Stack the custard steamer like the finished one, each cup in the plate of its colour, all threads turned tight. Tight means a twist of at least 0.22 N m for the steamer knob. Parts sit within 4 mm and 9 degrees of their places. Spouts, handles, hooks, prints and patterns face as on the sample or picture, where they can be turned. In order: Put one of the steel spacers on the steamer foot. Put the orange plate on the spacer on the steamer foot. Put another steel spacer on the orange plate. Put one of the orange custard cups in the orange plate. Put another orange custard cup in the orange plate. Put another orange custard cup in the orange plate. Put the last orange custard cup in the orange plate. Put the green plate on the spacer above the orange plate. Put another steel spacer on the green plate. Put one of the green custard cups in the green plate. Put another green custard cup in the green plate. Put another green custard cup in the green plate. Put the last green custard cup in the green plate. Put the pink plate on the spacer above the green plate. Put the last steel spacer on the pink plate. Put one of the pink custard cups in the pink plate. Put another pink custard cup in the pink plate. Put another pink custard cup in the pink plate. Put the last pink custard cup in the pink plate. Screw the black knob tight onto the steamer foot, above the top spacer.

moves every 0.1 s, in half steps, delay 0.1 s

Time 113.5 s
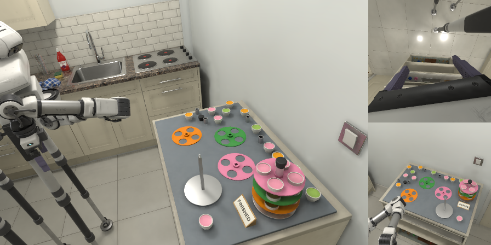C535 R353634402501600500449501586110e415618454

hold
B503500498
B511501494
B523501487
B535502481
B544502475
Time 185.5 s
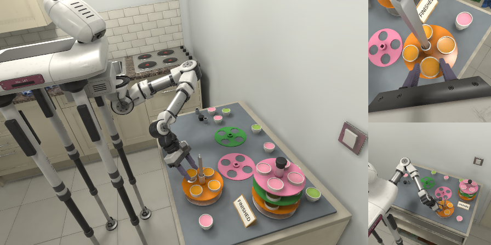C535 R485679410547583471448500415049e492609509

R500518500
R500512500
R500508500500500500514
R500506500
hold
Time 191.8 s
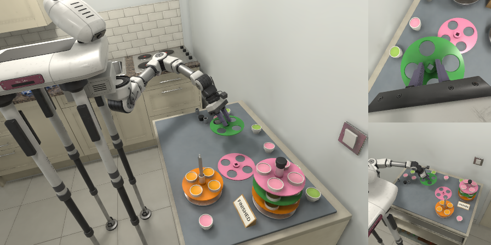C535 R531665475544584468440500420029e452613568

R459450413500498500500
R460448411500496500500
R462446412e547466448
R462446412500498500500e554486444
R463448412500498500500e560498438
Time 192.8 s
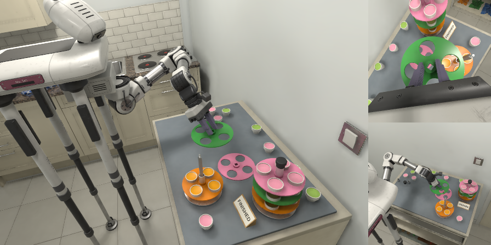C535 R508639426546584470445500416029e479600534

R452500415e539506406
R459508427500498500500e525496418
R471510448
R479508468
R490504486
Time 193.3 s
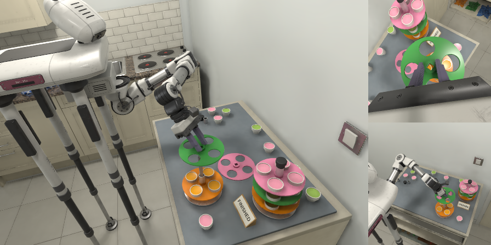C535 R496639404546584471447500415029e488598509

hold
hold
R501510498
R501522498
R500526500
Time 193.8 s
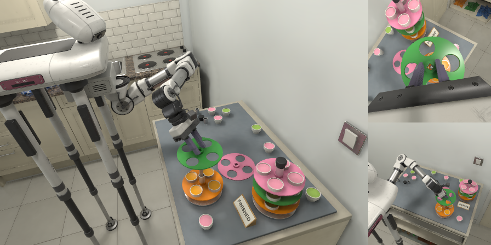C535 R496641403546584471447500415029e489599509

R499526502
R499526502
R500528500
R502538501
R502548501
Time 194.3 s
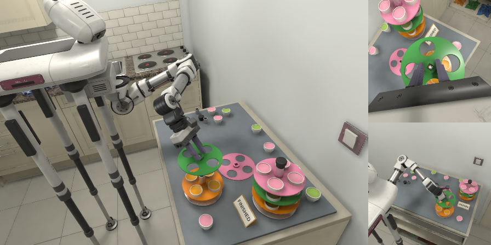C535 R495649403546584471447500415029e490603509

R502562501
R502568501
R502560501
R502546501
R502532501
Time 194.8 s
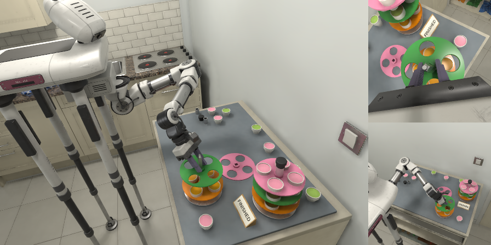C535 R496665403546584471447500415029e492610508

R502522501
R502516501
R502510501500500500514
R502506501
hold
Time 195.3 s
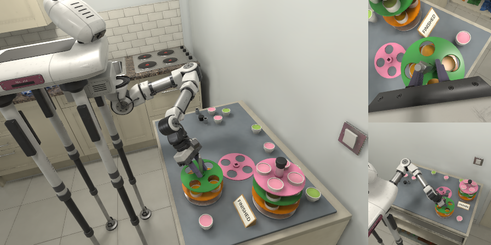C535 R496670403546584471447500415029e493612507

hold
hold
hold
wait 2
R492490506
R480478515
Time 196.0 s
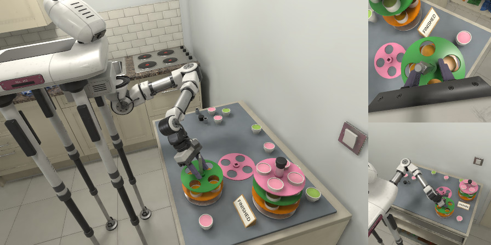C535 R496670403546584471447500415043e493612507

R471462531
R469448549500500500496
R479442569
R492442584
R507450595
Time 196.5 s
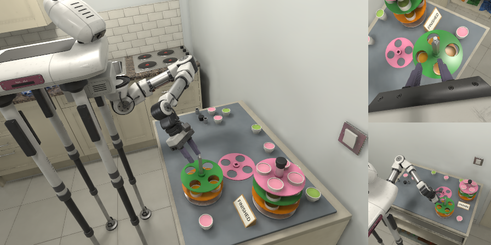C535 R490658416547583471447500415039e489606518

R520458599
R530468602
R534478602
R538486603500498500500e428542598
R540492604
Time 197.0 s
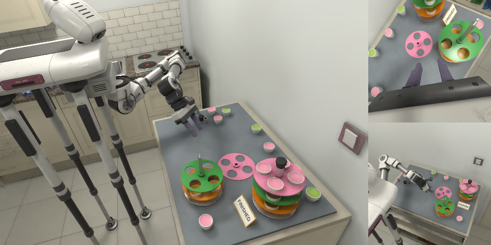C535 R496649444547584471447500415039e473608549

R540500604
R540506602
R536514602
R534522602
R530528602
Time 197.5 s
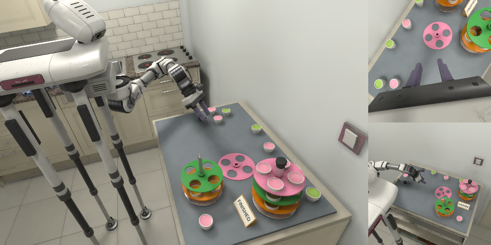C535 R508651475547584471447500415039e446625573

R526534601500498500500
R520540599
R516544600e422556521
R509546600e422554514
R504548598e424548509
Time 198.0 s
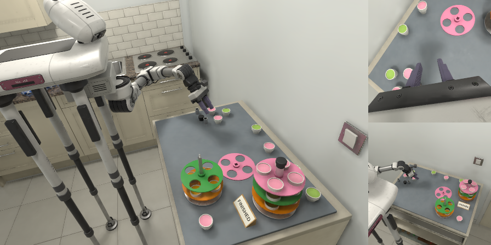C535 R513661500547584471448500415039e428637579

R497550598e423544504
R492550596e424540500
R485548596e423538496
R477548596e423536492
R467546594e420532488
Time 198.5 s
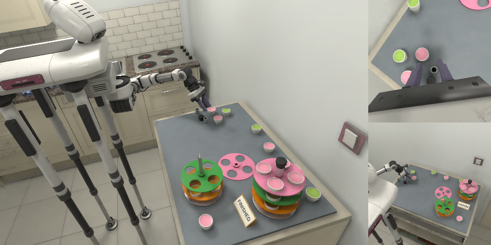C535 R510676530547584471448500415039e402651580

R461542593e423528485
R458534583e432522484
R458526570e442518483
R467516550
R477508530
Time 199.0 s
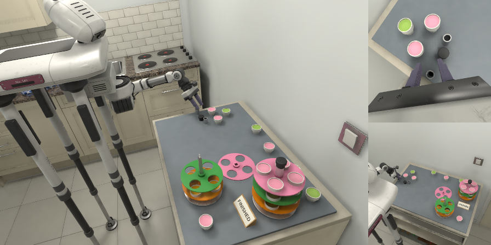C535 R499684550547584471448500415039e384657575

R489504515
hold
hold
hold
R500516500
R498530499
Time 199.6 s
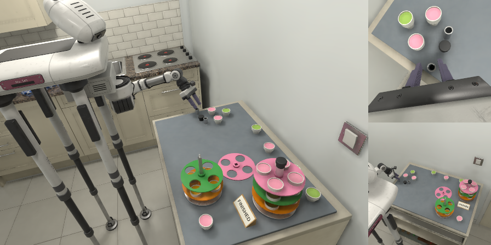C535 R498686552546584472448500415039e383658575

R500534500
R500530500
R499524502
R500520500500500500460
R500514500
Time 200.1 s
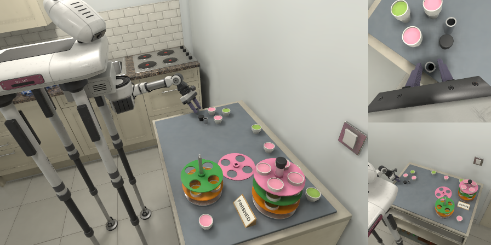C535 R498693553546584472448500415039e382661573

R500510500
hold
hold
hold
hold
R501488498
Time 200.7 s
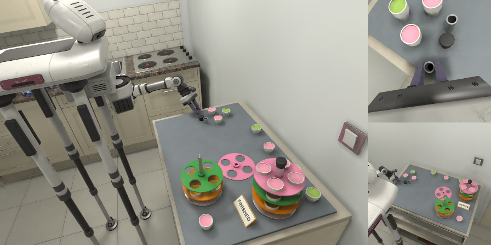C535 R498694553547584472448500415024e381662573

R499472496
R501446490
R502426480
R505418458
R508422437
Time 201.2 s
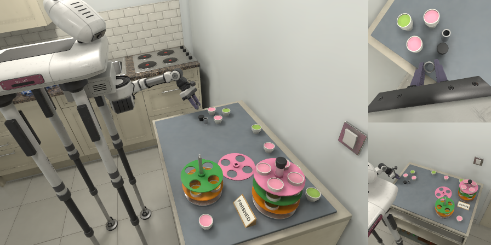C535 R498679547546584472448500415024e385654576

R512432420
R513444409
R511456403e556472514
R510464398
R511470396
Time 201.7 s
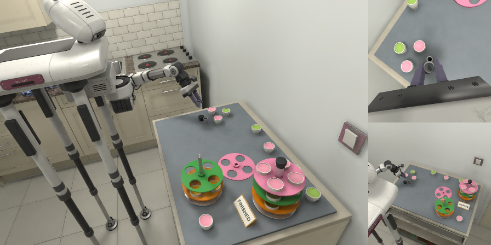C535 R501665522546584472448500415024e399644581

R509472396
R508472393
R507472395
R505472396
R503470396
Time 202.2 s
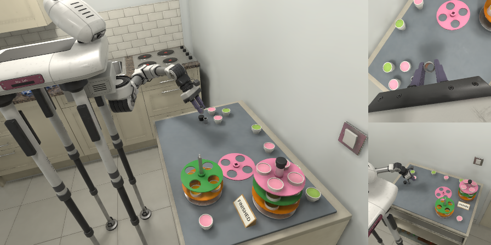C535 R503658496547584472448501415024e418634581

R503466396
R500466397
R498466398
R496466398
R496464398
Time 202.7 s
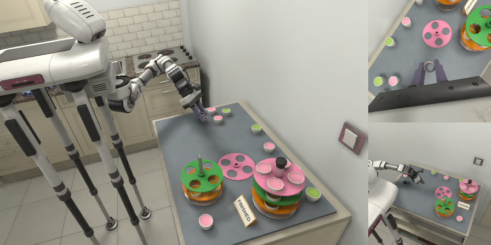C535 R503649467547584472448500415024e447618571

R494466397
R492470396
R492472396
R491476394
R489482393e568480394
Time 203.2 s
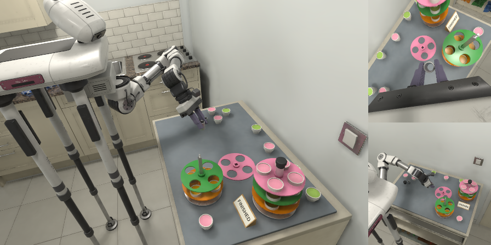C535 R500640435547584472448500415024e474599543

R487488393e568500388
R486494396e556500388
R485498405e548512394
R485504417e536516402
R490506440e520506433
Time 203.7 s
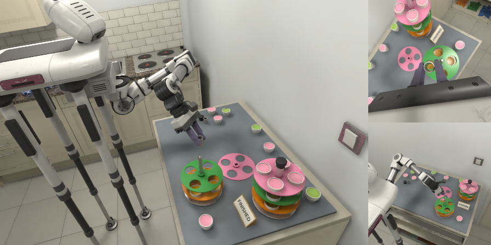C535 R496638408547584471448500415024e488600513

R493506462e509500459
R497502484
R497500495
R500500500
hold
R502502501
R502512501
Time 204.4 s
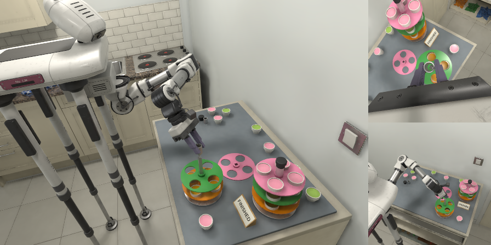C535 R495639403547583471448499415024e490601508

R502524501
R502528501
R500528500
R500530500
R500534500
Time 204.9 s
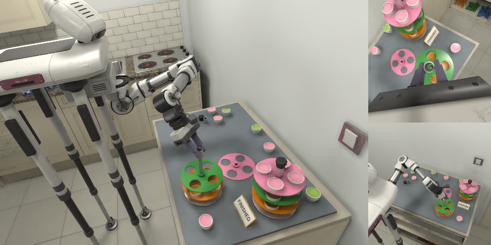C535 R496645403547583471448499415024e490603508

R500550500
R500562500
R500562500
R500554500
R500540500
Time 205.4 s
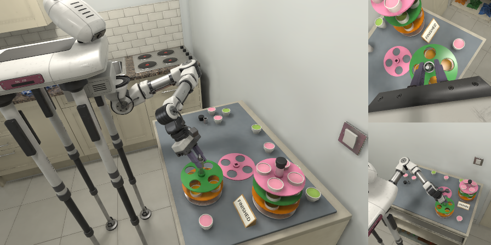C535 R496659403547583471448500415024e492609508

R500528500
R502518501
R502512501500500500516
R502506501
hold
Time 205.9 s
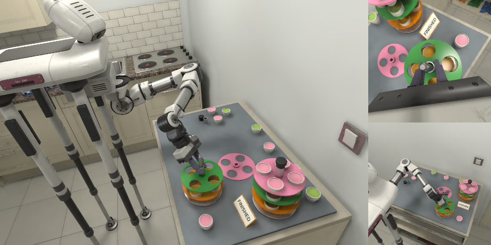C535 R496666403547583471448500415024e493612508

hold
hold
R498500499
hold
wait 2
R505486497
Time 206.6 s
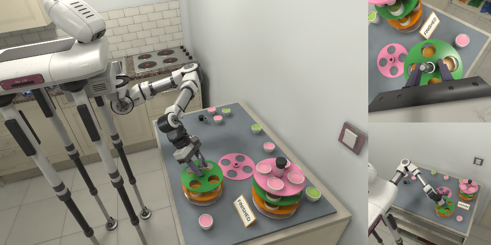C535 R496666403547583471448500415040e493613508

R513468492
R528450484
R545438479500500500523
R561432476
R572430473
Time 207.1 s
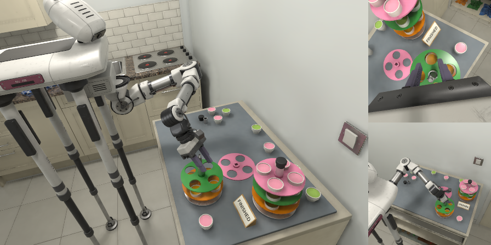C535 R502656400547584471448499415040e492609506

R580434474500500500500
R585440477
R592446484
R596454489
R600464497
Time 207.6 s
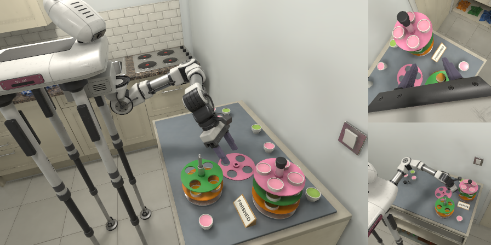C535 R524639394546584471448499415063e492604500

R603476506
R603490519
R601504531
R596520540
R590534546
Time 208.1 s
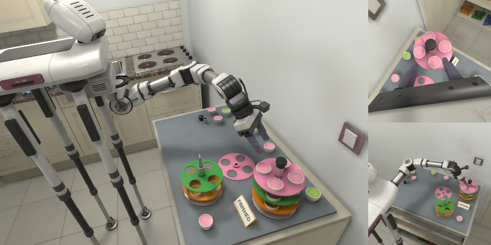C535 R551634396545584471448499415063e493606496

R584544551
R580552551
R574562550
R567570545501500498500
R560578541
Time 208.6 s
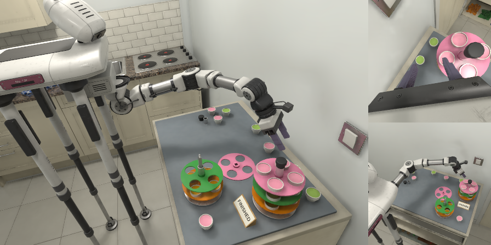C535 R574646410546584470448498415063e495615499

R555584533
R549590523
R542594514
R533590502
R523578493
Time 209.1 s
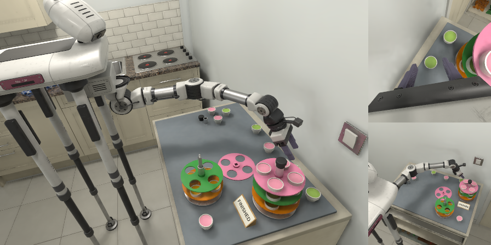C535 R590672417546584471448499415063e496630495

R514558490
R507536492
R503516497
hold
hold
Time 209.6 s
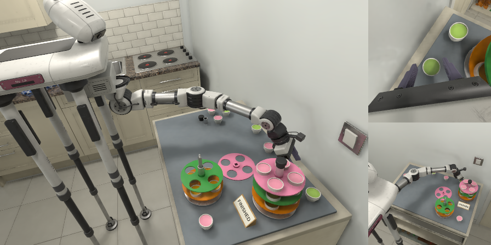C535 R593684416546584471448499415063e496635491

hold
R500510500
R500522500
R500524500
R500520500500500500460
R500514500500500500460
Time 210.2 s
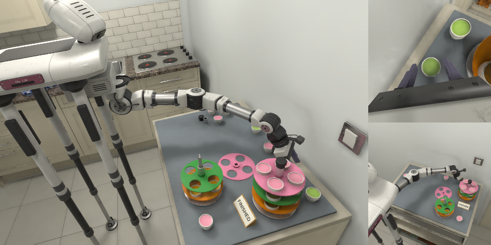C535 R593688416546584471448499415063e496637491

R501510498500500500460
hold
R500502500500500500460
R499500502500500500490
R499500502500500500490
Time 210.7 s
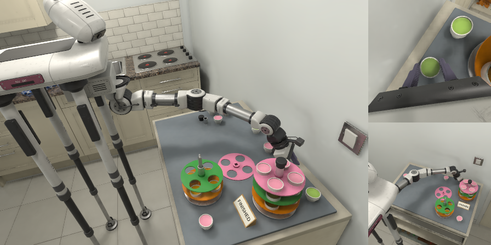C535 R593690415546584471448499415049e496638490

R500500500500500500490
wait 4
R500488500
R498470499
R491446501
R482428503
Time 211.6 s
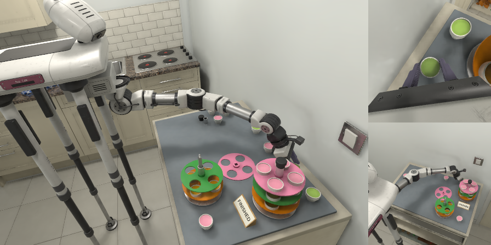C535 R593685415546584471448499415049e496635492

R465422505
R447424508e496470556
R427436510e493470567
R412452511e489474572
R401466514e484474575
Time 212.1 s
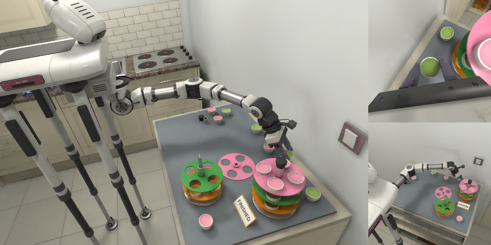C535 R579666417547583471448499415049e495626508

R396478514e484480568
R393488513
R393492511
R393494511
R393492511
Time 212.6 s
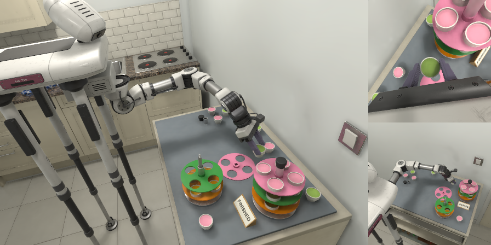C535 R550661421547583471448500415049e490621524

R393492511
R394492509
R393492505
R392492501
R392494494
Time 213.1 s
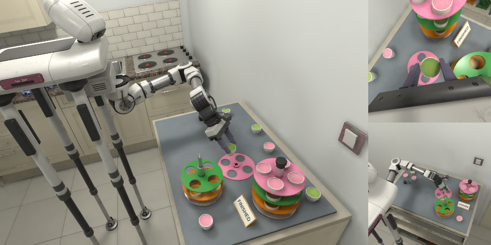C535 R522659424547583471448500415049e486617532

R393496486
R395500474
R401504463
R416510456
R434514451
